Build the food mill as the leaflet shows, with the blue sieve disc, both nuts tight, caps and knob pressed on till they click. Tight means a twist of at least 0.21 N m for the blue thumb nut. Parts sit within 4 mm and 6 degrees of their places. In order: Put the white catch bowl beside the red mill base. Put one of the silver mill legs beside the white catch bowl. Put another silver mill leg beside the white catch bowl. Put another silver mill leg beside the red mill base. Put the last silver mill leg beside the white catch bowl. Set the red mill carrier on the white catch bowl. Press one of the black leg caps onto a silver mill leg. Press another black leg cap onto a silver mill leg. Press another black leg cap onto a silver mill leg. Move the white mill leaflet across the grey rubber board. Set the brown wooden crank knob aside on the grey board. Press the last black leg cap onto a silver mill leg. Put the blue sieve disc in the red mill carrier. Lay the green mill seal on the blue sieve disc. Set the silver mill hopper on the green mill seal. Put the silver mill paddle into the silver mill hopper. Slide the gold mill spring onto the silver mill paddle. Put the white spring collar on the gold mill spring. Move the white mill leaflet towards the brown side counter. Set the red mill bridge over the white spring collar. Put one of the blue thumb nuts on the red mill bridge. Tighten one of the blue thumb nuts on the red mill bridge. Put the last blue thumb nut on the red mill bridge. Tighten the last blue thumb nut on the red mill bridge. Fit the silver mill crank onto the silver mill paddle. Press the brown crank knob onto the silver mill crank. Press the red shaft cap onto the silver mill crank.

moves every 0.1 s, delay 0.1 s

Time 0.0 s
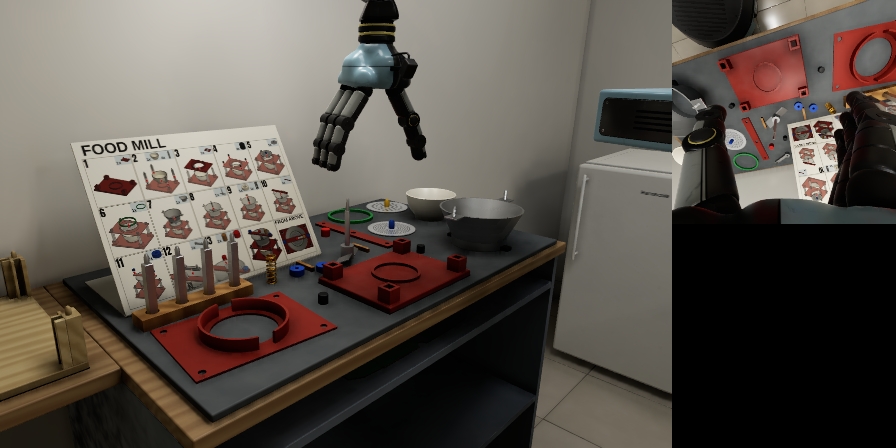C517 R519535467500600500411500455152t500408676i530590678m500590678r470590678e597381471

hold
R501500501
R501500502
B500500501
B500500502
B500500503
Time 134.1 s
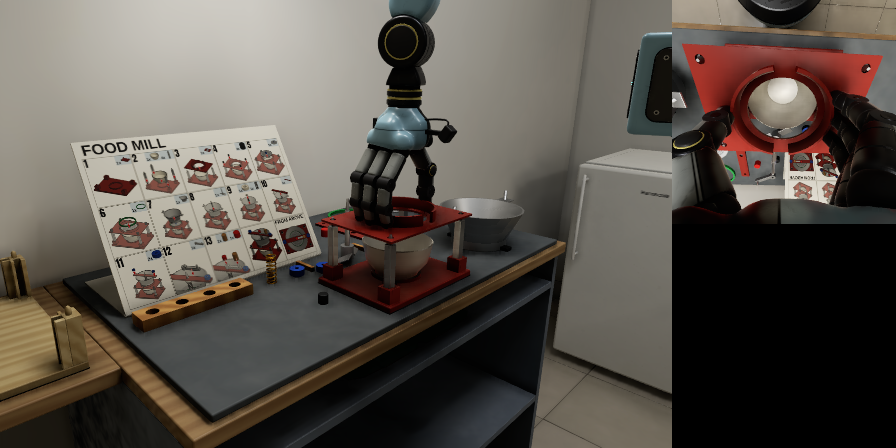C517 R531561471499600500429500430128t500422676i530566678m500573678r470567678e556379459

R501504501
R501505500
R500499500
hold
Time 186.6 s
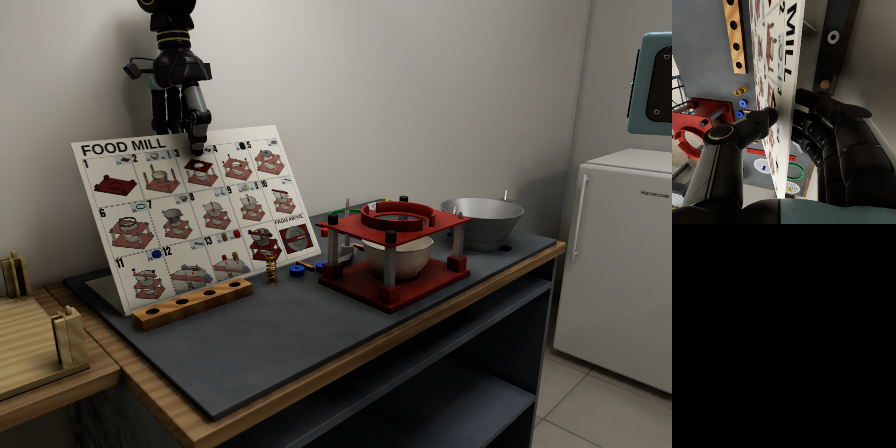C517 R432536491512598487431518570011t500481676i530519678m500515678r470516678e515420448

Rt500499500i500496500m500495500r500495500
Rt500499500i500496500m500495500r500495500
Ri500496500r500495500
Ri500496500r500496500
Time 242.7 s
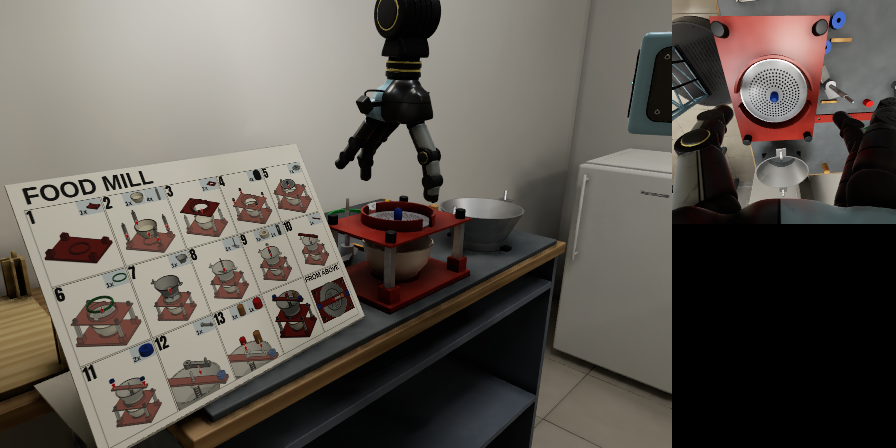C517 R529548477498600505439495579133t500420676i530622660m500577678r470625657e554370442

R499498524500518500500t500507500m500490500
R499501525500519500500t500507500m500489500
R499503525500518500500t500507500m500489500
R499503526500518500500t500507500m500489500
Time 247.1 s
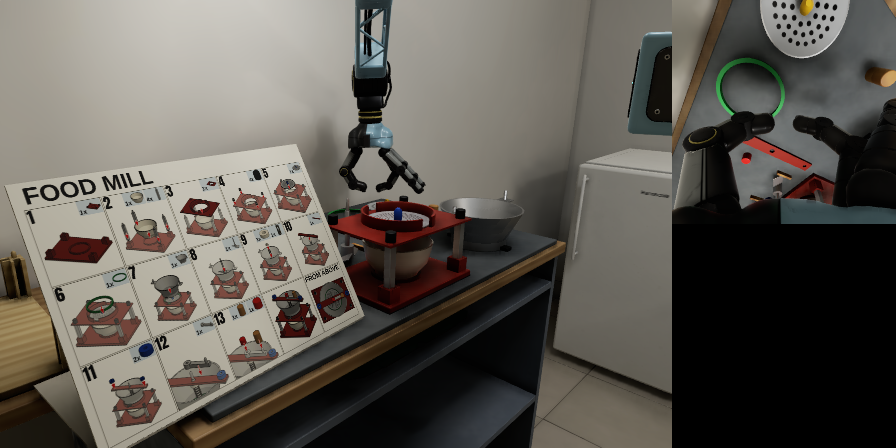C517 R523580573503600499597497477022t500476658i530625657m500521660r470625657e527445479

R500520501500501500500
R500517500
R500515500
R500510500
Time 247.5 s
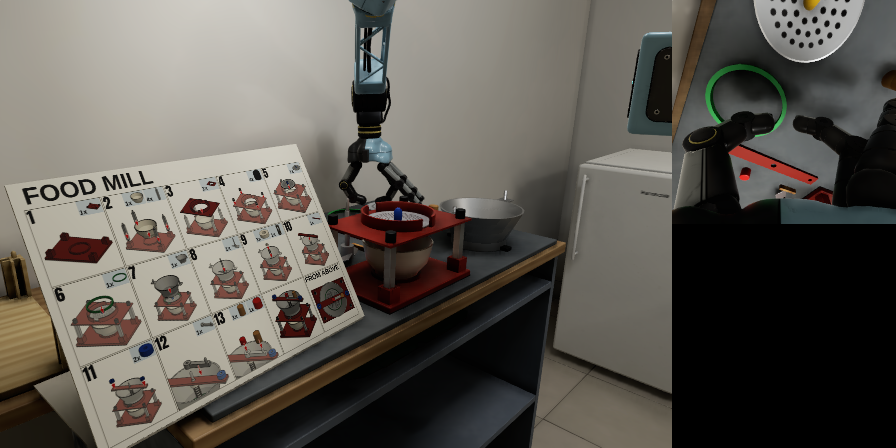C517 R523587573504600499597496476022t500476658i530625657m500521660r470625657e527450480

R500505500
hold
hold
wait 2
R501501500
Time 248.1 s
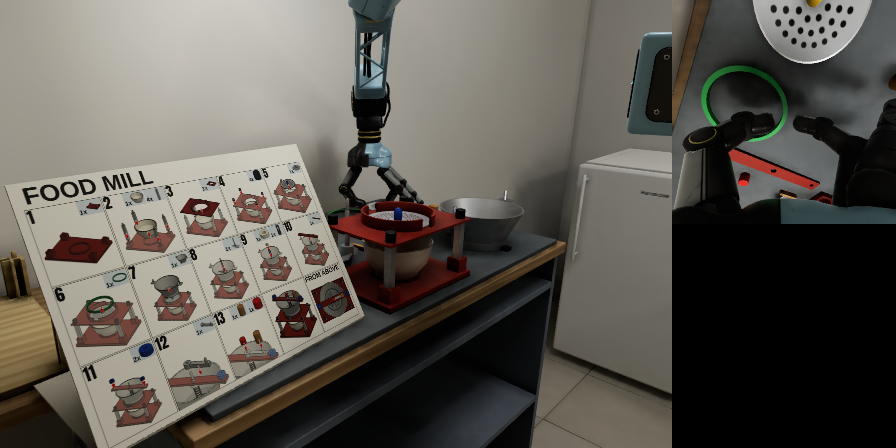C517 R523589573503600499597496476022t500476658i530625657m500521660r470625657e527452481

R501503500
R501505500
R501505500
R502505499
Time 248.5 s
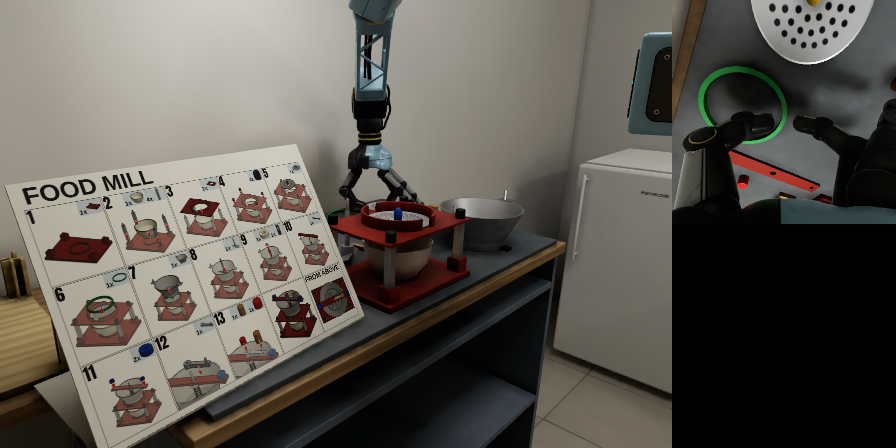C517 R523591573503600499597496477022t500476658i530625657m500521660r470625657e528452481

R501505499
R501506500
R500506500
R501506500
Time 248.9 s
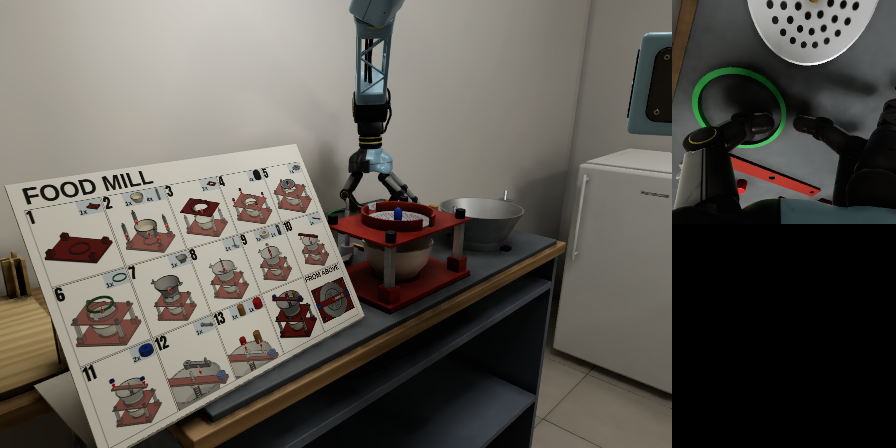C517 R523593573503600499597496477022t500476658i530625657m500521660r470625657e528454482

R500505499e498506499
R500505499
R500505500
R501504501
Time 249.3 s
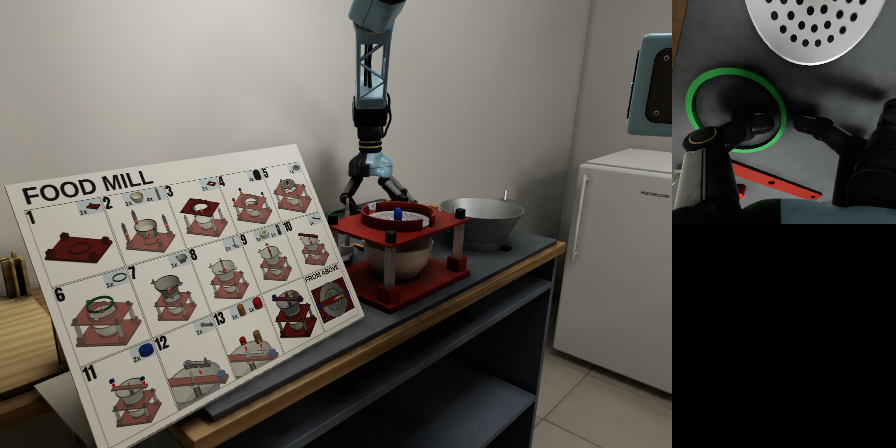C517 R523596573503600499597496476022t500476658i530625657m500521660r470625657e528457482

R500504500
R500500500
hold
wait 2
Rt500500501
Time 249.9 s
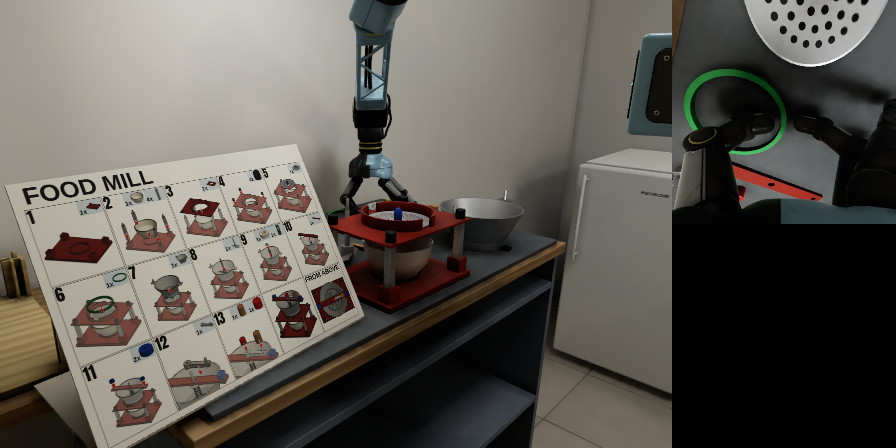C517 R523596573503600499597497476022t500477658i530625657m500521660r470625657e528457482

hold
Rt500501501m500498500
Rt500505500m500495500
Rm500495500
Rm500495500
Rt500503500m500495500
Rt500503500m500495500
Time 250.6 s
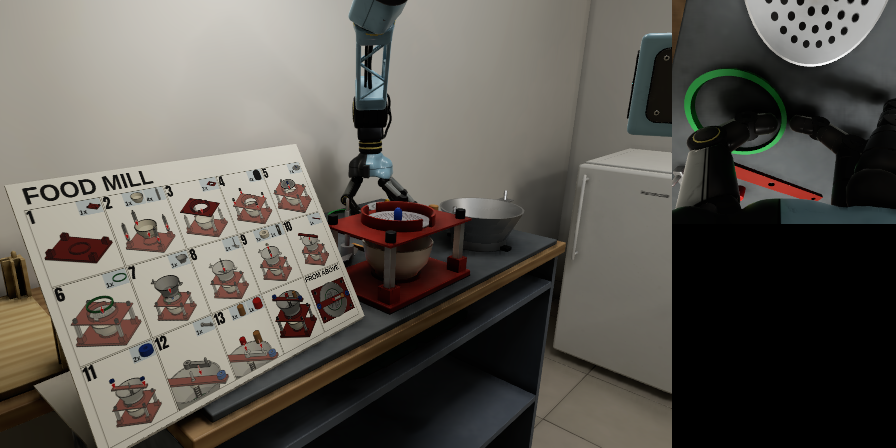C517 R523596573503600499597497476012t500481658i530625657m500516660r470625657e528457482

Rt500503500m500495500
Rt500504500m500495500
Rt500504500m500495500
Rt500504500m500496500
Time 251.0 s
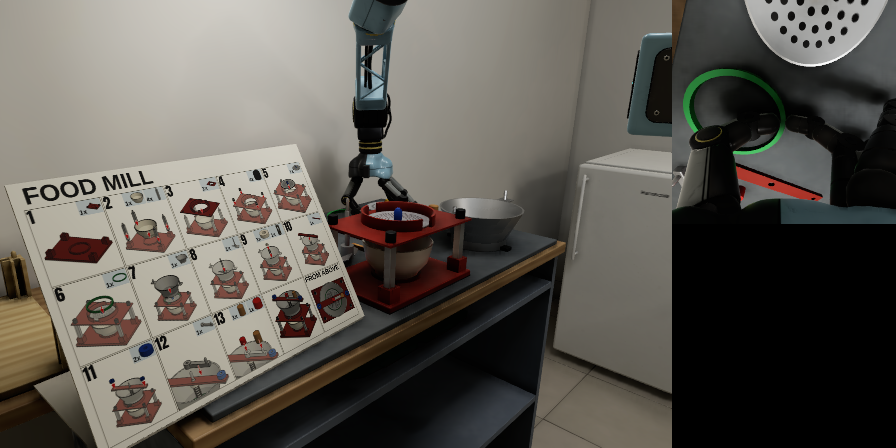C517 R523596573503600499597497476005t500483658i530625657m500511660r470625657e528457482

Rt500500499m500499499
Rt500501499i500497502m500496498r500497502
Rt500502498i500493506m500495496r500493506
R500501500i500493506m500495497r500493506
Rt500503499i500492506r500492506
Ri500492506r500492506
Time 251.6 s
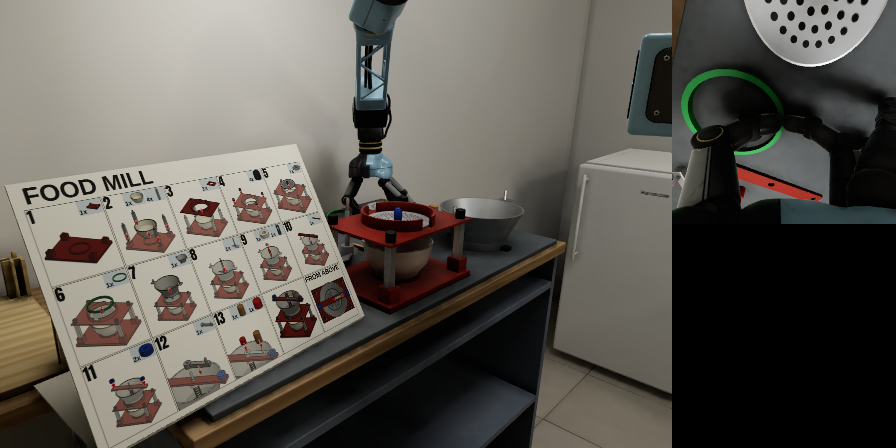C517 R523596573503600499597497476001t500485657i530619662m500508660r470619662e528457482

Ri500492506r500492506
Ri500492505r500492505
Ri500492505r500492505
R499500500i500492505r500492505
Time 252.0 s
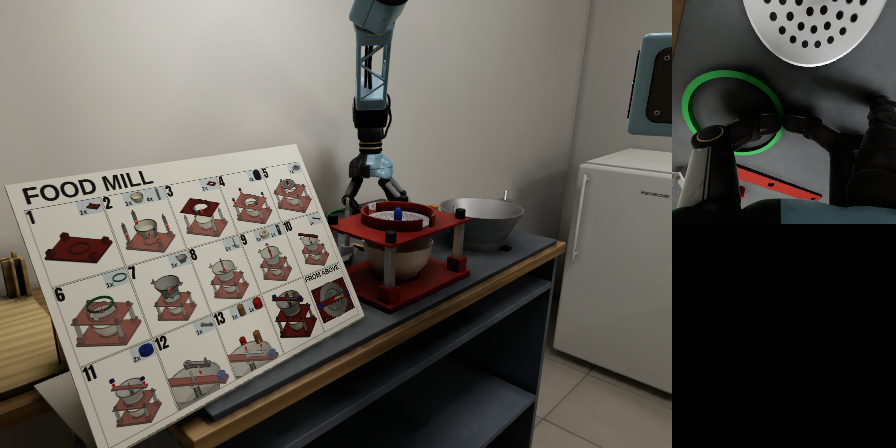C517 R524596573504600499597496476000t500485658i530613666m500508660r470613666e528457482

R498497500i500492505r500492505
R498493500
R499491500i500493504r500492505
R500491500i500494503r500494503
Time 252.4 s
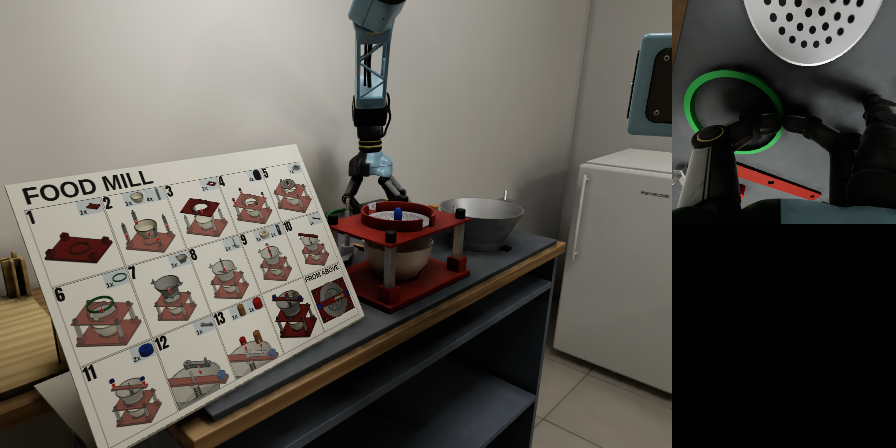C517 R523594573504600499597496477000t500485658i530605671m500508660r470605671e527455481

R501491500
R500489500
R500480500
R500469499
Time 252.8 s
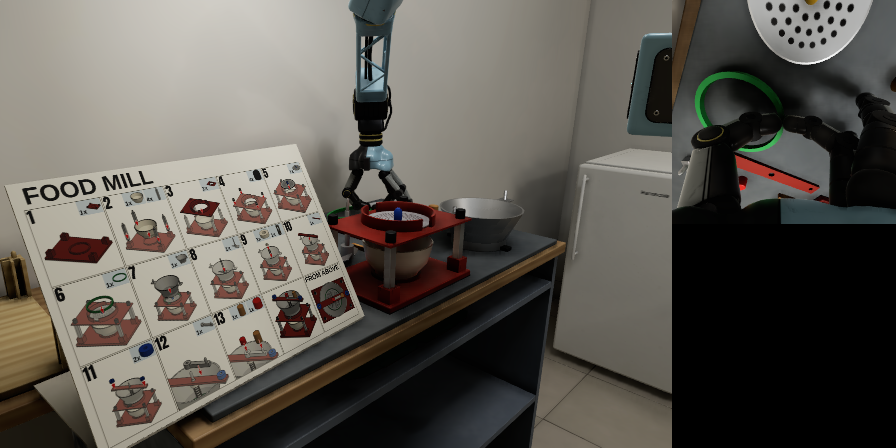C517 R524590573503600499597496476000t500485658i530600673m500508660r470600673e527452481

R501458495500501500500
R501452489500502501500i500502499m500497500r500502499
R502453478500503501500i500503498m500497500r500504498e493456476
R505458468500504501500r500503499
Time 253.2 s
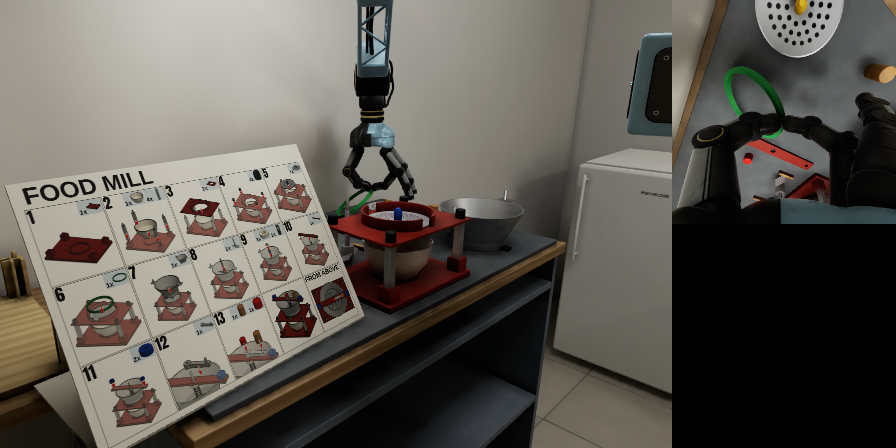C517 R524574571502600500597498475000t500485658i530600673m500507659r470600673e527438477

R505468459500506501500t500504497i500501500m500497498r500501500
R506477453500507502500i500499501m500497498r500498501
R507484448500507502500i500498501
R507488446500508502500m500497499r500498501
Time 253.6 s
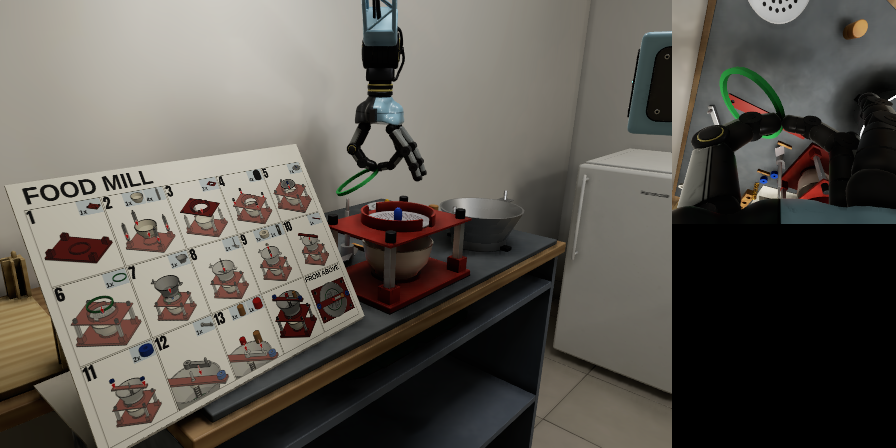C517 R527558552499600501594502466000t500485659i530602673m500507659r470602673e525414460

R507490446500508501500
R507490447500507501500e500470467
R507490447500507502500i500499501r500499500e503470467
R507490447501508502500e506469469
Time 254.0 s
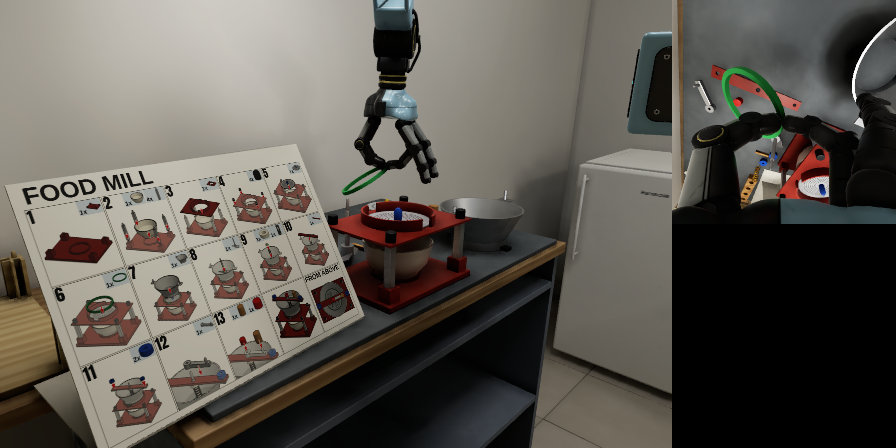C517 R530554531496600502590505457000t500485658i530601673m500507659r470601673e526402449

R507490447501508502500e509469469
R507490447500508501500e511470470
R507490447500507501500e512472471
R507490447501507502500e514471471
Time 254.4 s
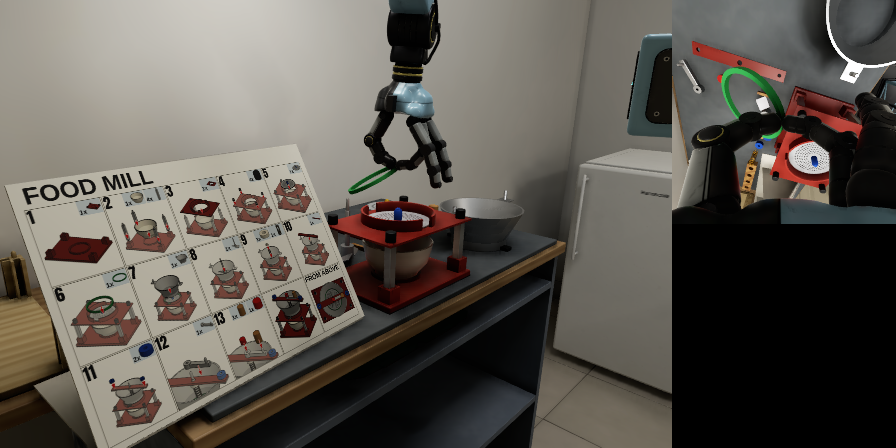C517 R534549505493600505583509445000t500485658i530600674m500507659r470600673e532385433

R507490447501507502500
R507490447501508502500
R507492446501508502500
R507495447501507501500
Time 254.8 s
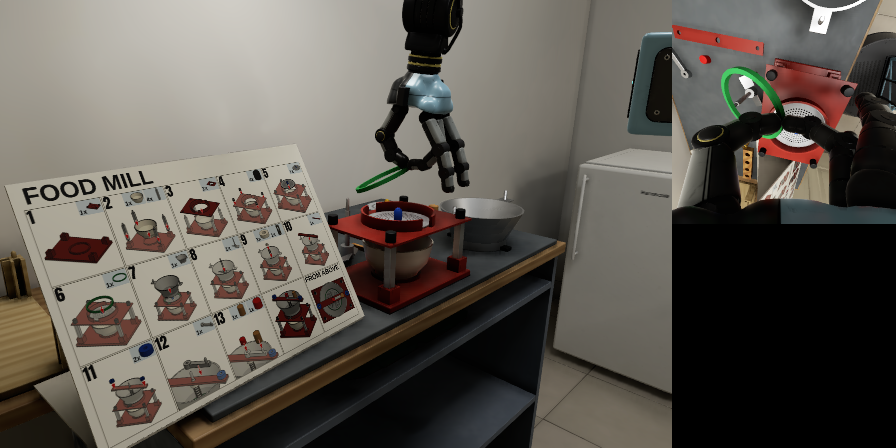C517 R537545482490599509576513436000t500485658i530600674m500507659r470600673e541372422

R505500453500506501500e510487479
R504506461500505501500m500498500e499497482
R504512474500503501500
R503516487500502500500
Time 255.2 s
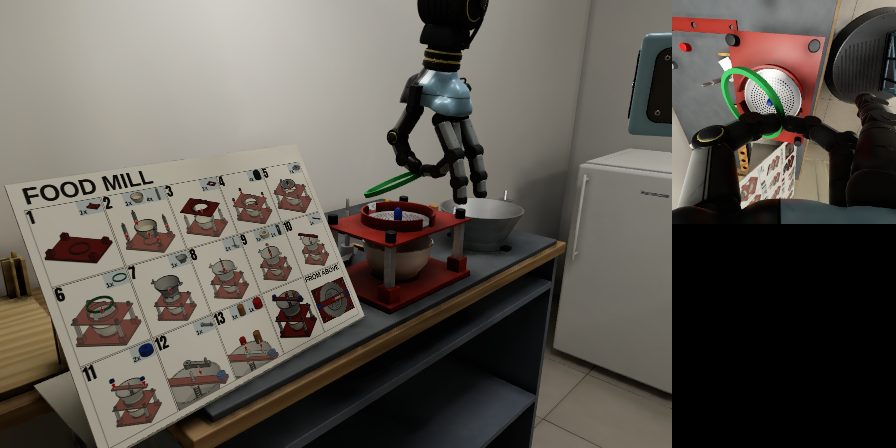C517 R540546463489599511570516430000t500485658i530600674m500508660r470600673e542370414

R500512496
R500506499t500505497m500496499
hold
hold
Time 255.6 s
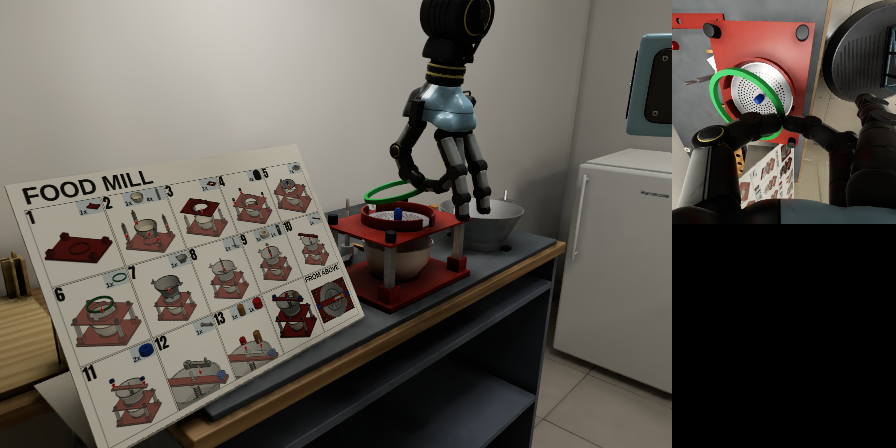C517 R540550461489599511569516429000t500485658i530600674m500508661r470600673e537374413

hold
hold
hold
R500501500
R500503500
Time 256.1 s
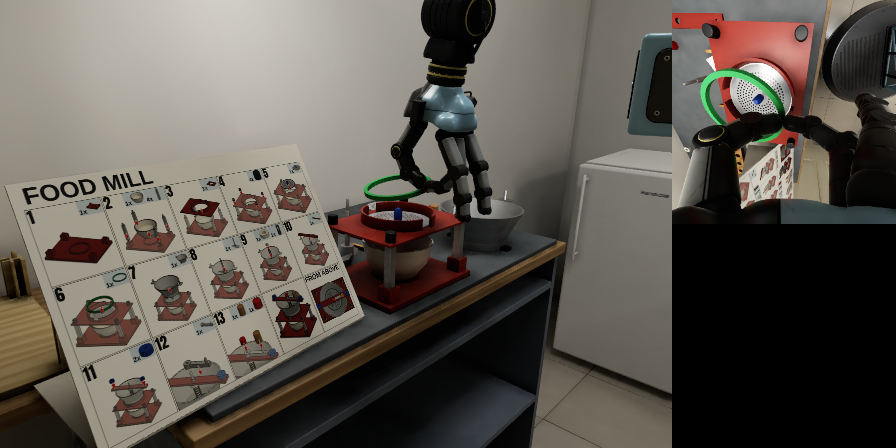C517 R540550461489599511569516429000t500486658i530600674m500508661r470600673e537374413

R500504499
R501505499
R501505499
R501505499
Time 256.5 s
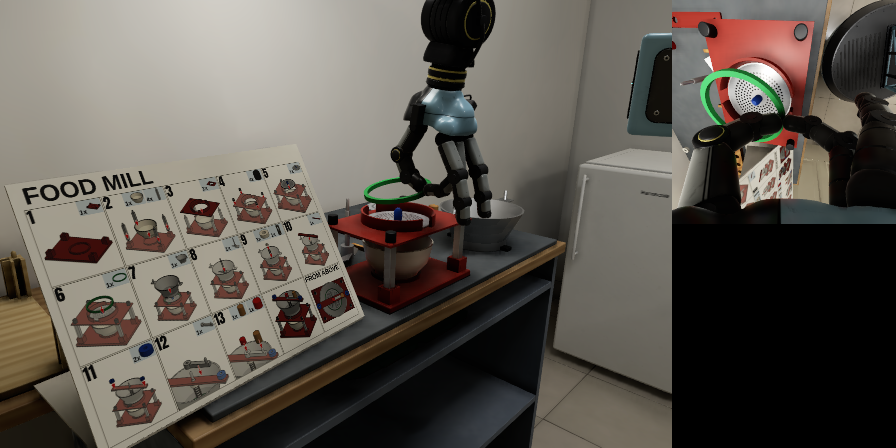C517 R541552461489599511569516429000t500486658i530600674m500508661r470600673e534377412

R500505499
R500504499
R500504500
R501505500
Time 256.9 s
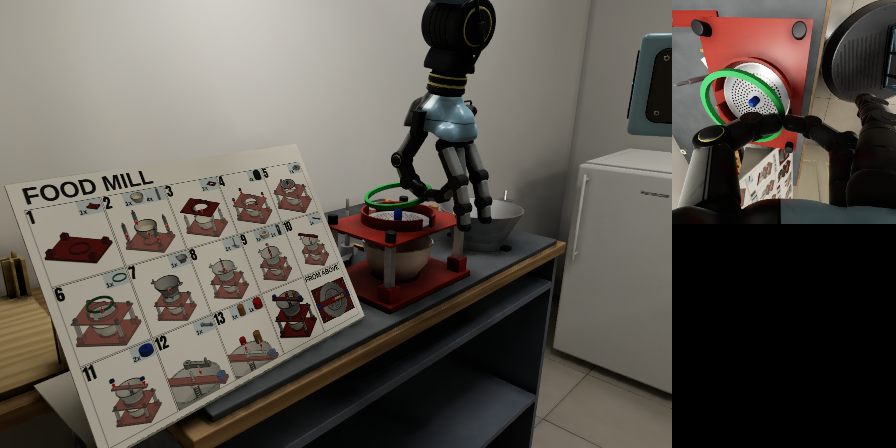C517 R541554461489599511569516429000t500486658i530600674m500508661r470600673e531379412

R500506500
R500506500
R500505500
R500505500
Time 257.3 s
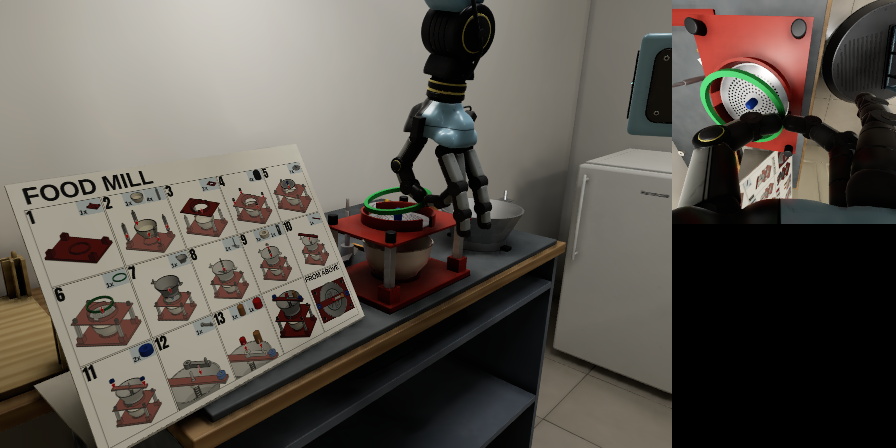C517 R541556461489599511569516429000t500486658i530600674m500508661r470600673e529382411

R500505500
R500506500
R500506500
R500506500
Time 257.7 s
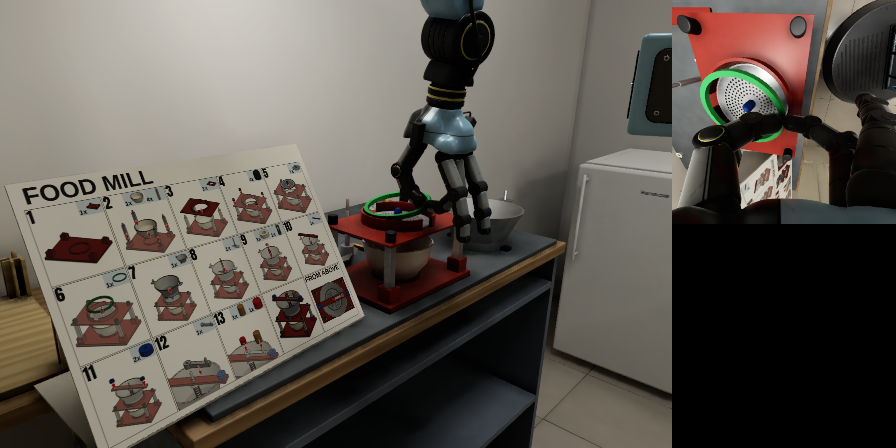C517 R541559461489599511569516429000t500486658i530600674m500508661r470600673e525386411

R500505500
R500505500
R500505500
R500506500
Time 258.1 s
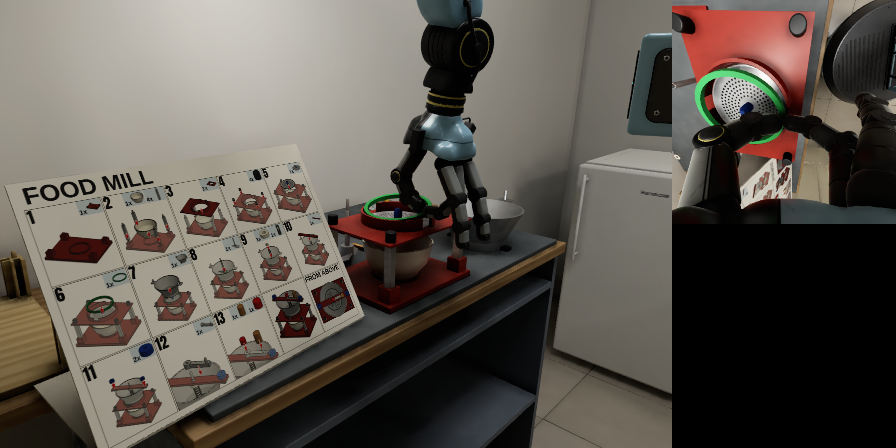C517 R541561461489599511569516429000t500486658i530600674m500509661r470600673e523388411

R500506500t500503498m500494497
R500506500
R501505499
R501505499
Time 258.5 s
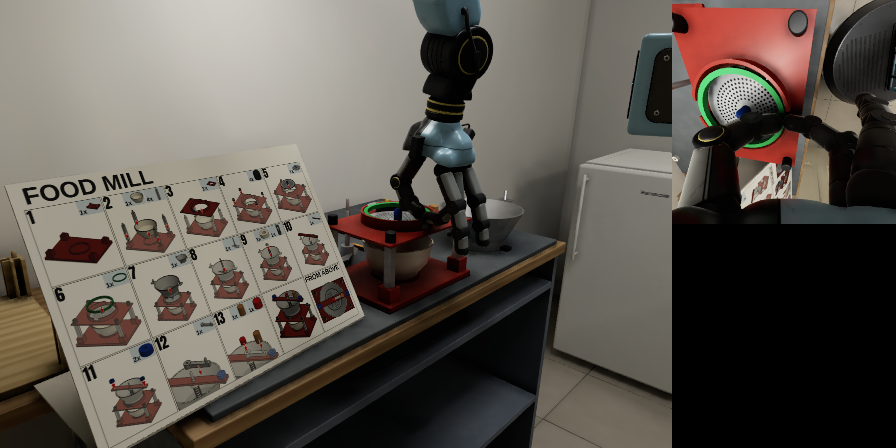C517 R541564461489599511569516429000t500486658i530600674m500509662r470600673e519392411

R500505500
R500506500
R500499500
hold
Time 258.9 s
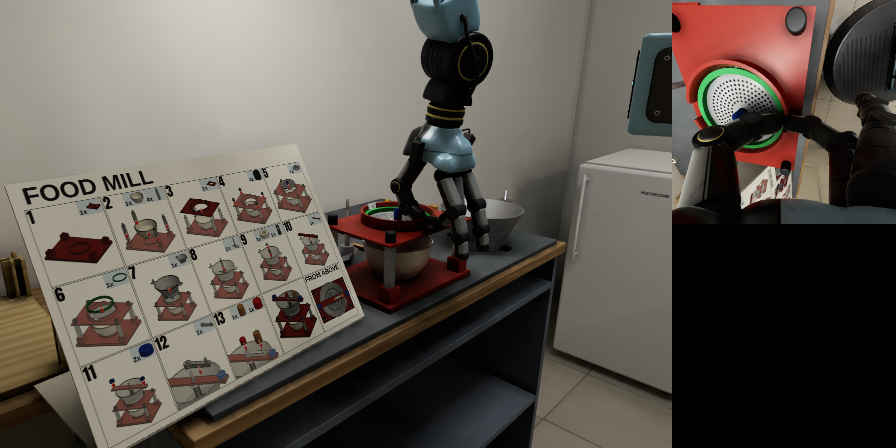C517 R541566461489599511569516429000t500485658i530600674m500508661r470600673e518394411

hold
hold
hold
hold
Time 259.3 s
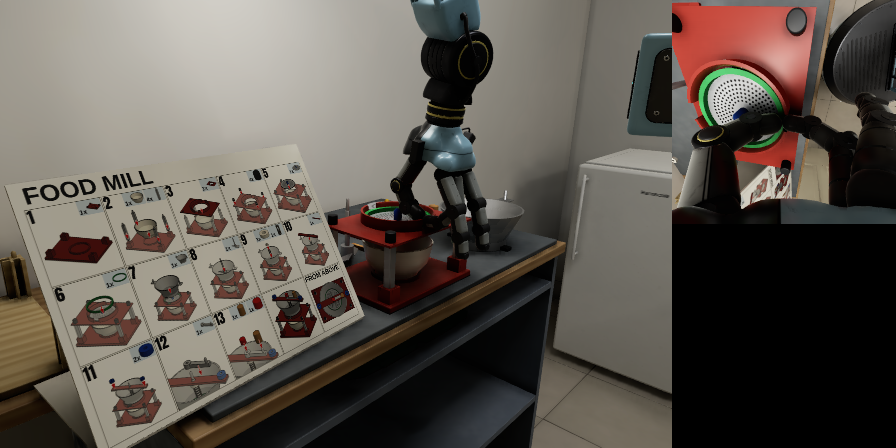C517 R541565461489599511569516429000t500485658i530600674m500508661r470600673e519393411

Rt500502499m500497498
Rt500501500m500499500
Rt500499500m500501500
hold
Rt500498500m500502500
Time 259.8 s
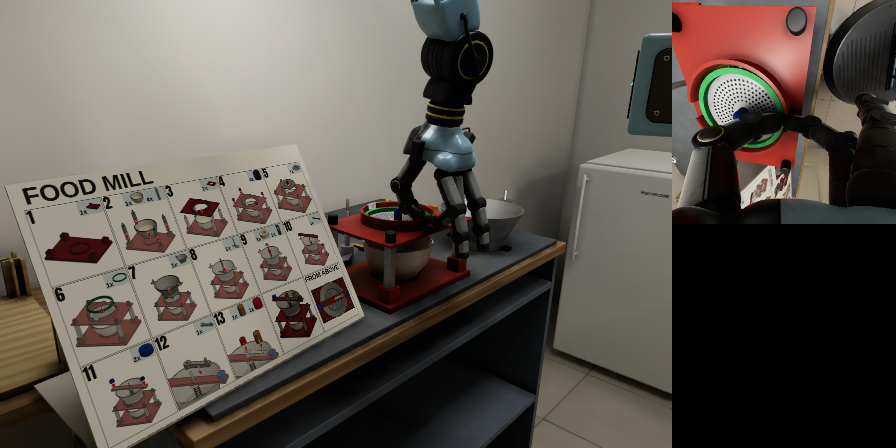C517 R541565461489599511569516429001t500485658i530600674m500509661r470600673e519393411

Rt500497500i500507496m500505500r500507496
Rt500495500i500515491m500507499r500515491
Rt500497500i500516490r500518488
Rt500499500i500516489r500516489
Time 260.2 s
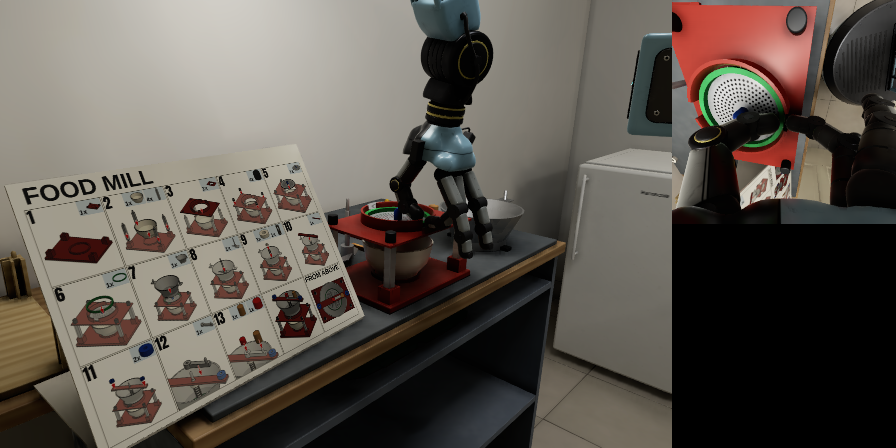C517 R541565461489599511569516429009t500481658i530610669m500514661r470610668e519393411

Rt500501500i500511491r500511492
R500496500i500507494
R500487500i500504496r500503498
R500479500t500501500r500501499
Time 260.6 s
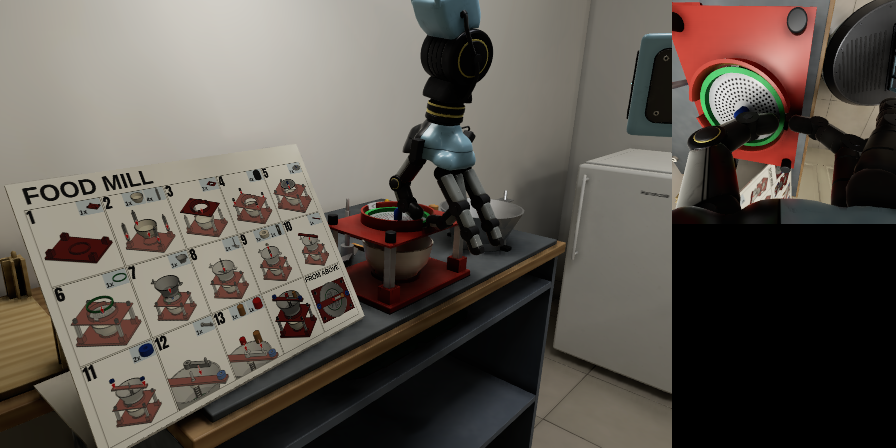C517 R540562461489599511569516429011t500482658i530623658m500516660r470624658e521390411

R501475500
R500476501r500500499
R500480501r500503497
R500487500r500503497
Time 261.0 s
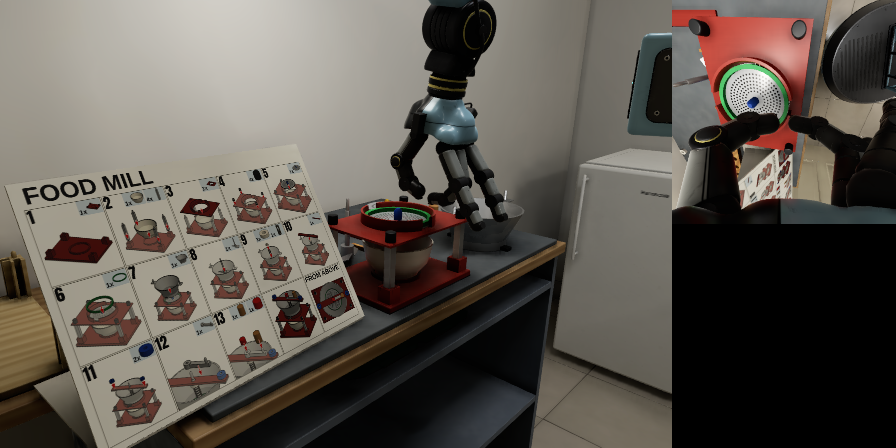C517 R541552461489599511569516429010t500482658i530624657m500516660r470621661e534377412

Rr500503497
R500499500r500503497
Rr500503497
Rr500503497
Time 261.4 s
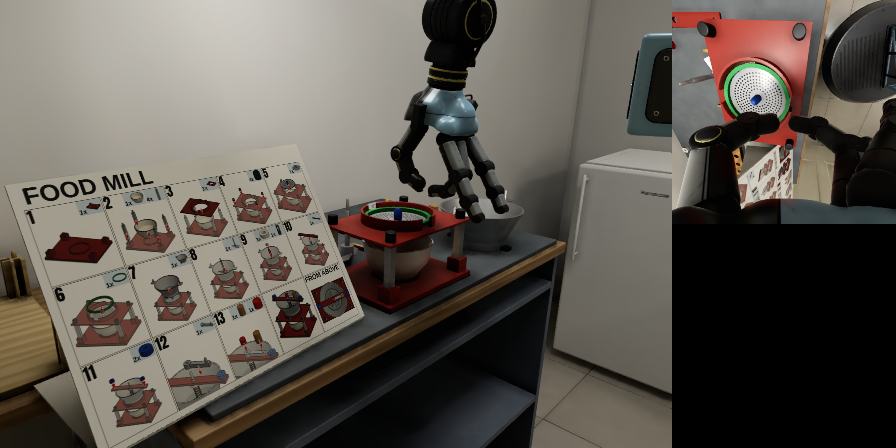C517 R541551461489599511569516429010t500482658i530624657m500516660r470619662e536375413

Rt500497502m500503502r500505495
Rt500476513i500499501m500524512r500504496
Rt500438515i500497502m500557517r500503497
R500500500t500414502i500495503m500578507r500500498
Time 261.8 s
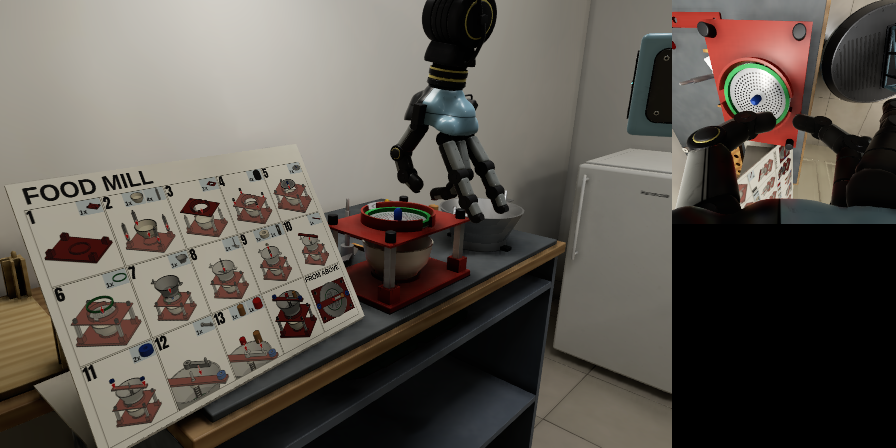C517 R541551461489599511569516429054t500462670i530623658m500539673r470618663e536375413

Rt500422488m500572492r500500498
Rt500450483m500550483r500502497
Rt500476487i500499500m500527486r500502497
Rt500488492
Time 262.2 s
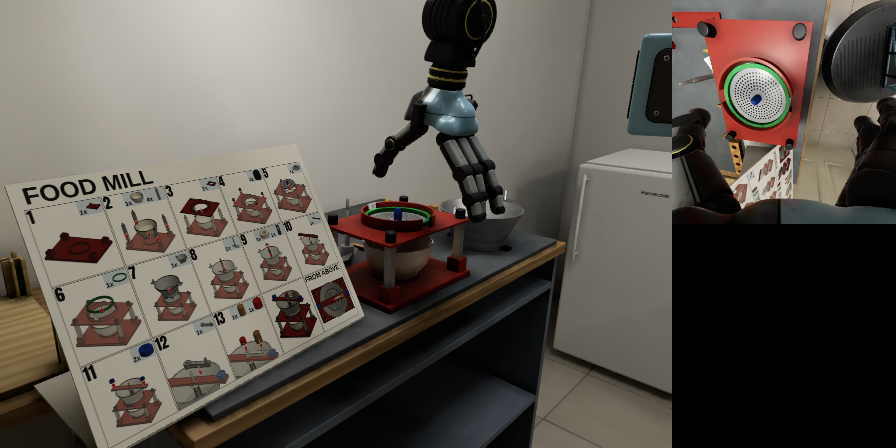C517 R541551461489599511569516429152t500387660i530619660m500614664r470619661e536375413

hold
R503501505
R510503515499500499500t500498499
R518506527e497510527
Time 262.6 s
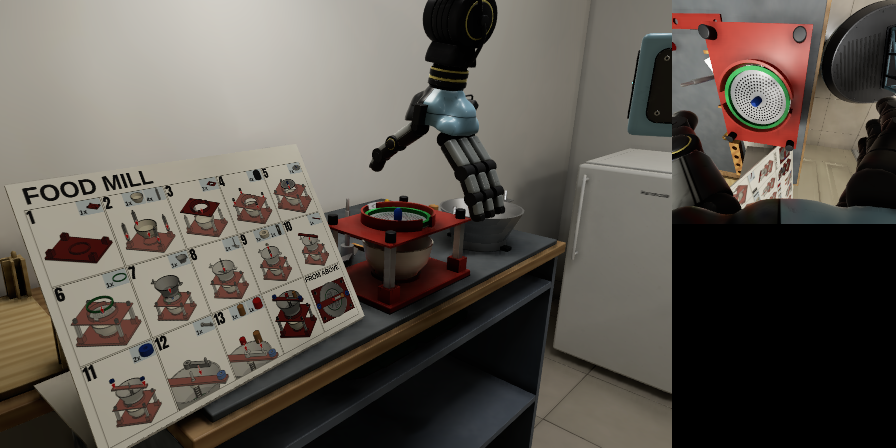C517 R542551462489599511569515429152t500381656i530618660m500618661r470619660e536375413

R525509537498499498500e496514536
R529511542497499498500e498516543
R531510544497500498500e501517544
R531510545498500497500
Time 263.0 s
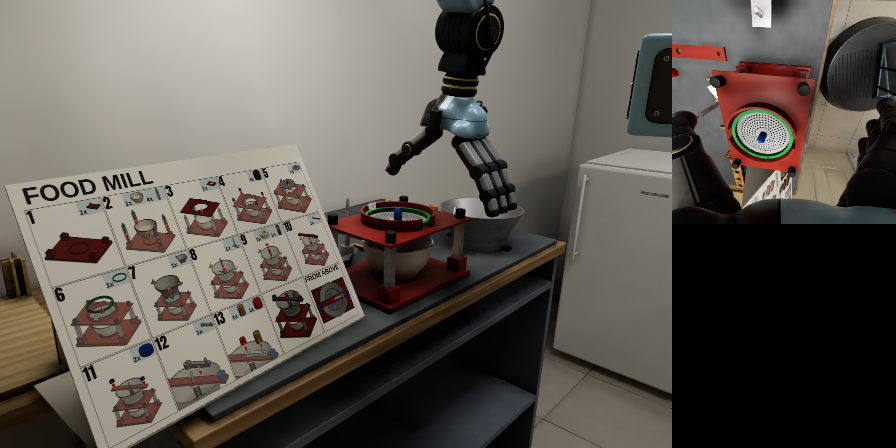C517 R554556481492599507570510429152t500380656i530618660m500618661r470619660e535383433

R530510544498500497500
R529510544498500498500
R530510545498500498500e500524537
R531511544498500497500
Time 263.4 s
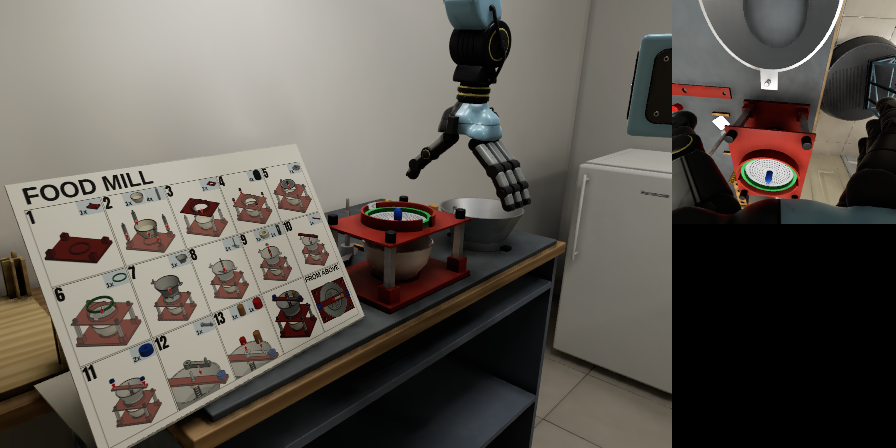C517 R566560501496600503571505429152t500380656i530618660m500618661r470619660e535392450

R530511543498500497500
R528510542498500498500
R527508540498500498500
R522508533499500498500e502523523
